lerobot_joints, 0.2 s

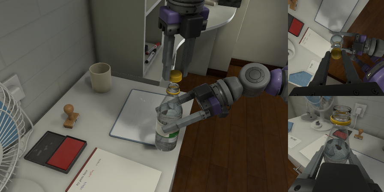R joints -1 11 134 57 31 -65, 535 -60 148, 79 45 -41, 49 -87 0, 58. L joints -24 32 65 -3 81 154, 522 -59 295, 1 -1 -100, -77 -63 0, 31. Torso joints 275. Camera 460 349 564, 23 -73 -64, -95 -32 3
{"right_j1.pos": -1.2, "right_j2.pos": 10.6, "right_j3.pos": 134.3, "right_j4.pos": 56.6, "right_j5.pos": 31.3, "right_j6.pos": -64.9, "right_grip.pos": 73, "left_j1.pos": -24.1, "left_j2.pos": 32.0, "left_j3.pos": 64.6, "left_j4.pos": -3.1, "left_j5.pos": 81.5, "left_j6.pos": 153.7, "left_grip.pos": 38, "t1.pos": 274.7}

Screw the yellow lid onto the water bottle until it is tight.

{"right_j1.pos": -1.5, "right_j2.pos": 10.0, "right_j3.pos": 134.3, "right_j4.pos": 56.4, "right_j5.pos": 31.2, "right_j6.pos": -64.7, "right_grip.pos": 66, "left_j1.pos": -24.6, "left_j2.pos": 31.9, "left_j3.pos": 65.0, "left_j4.pos": -2.8, "left_j5.pos": 81.5, "left_j6.pos": 154.4, "left_grip.pos": 32, "t1.pos": 274.8}
